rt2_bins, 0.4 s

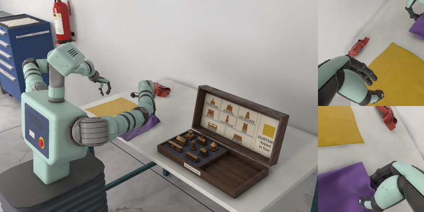R 624 88 44, -19 -9 -98, 88 42 -21, 21, tips 12 23 104, 18 56 105, 3 56 105. L 500 335 139, 0 0 -100, -100 1 0, 20, tips 13 -23 104, 18 -55 105, 3 -56 105. Base. Camera -497 -1288 953, 59 68 -43, 75 -66 -3

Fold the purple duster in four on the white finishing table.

0 135 128 137 128 128 128 159 128 126 128 128 130 128 128 129 128 128 128 128 128 128 128 192 128 128 128 128 128 128 128 128 128 128 128 128
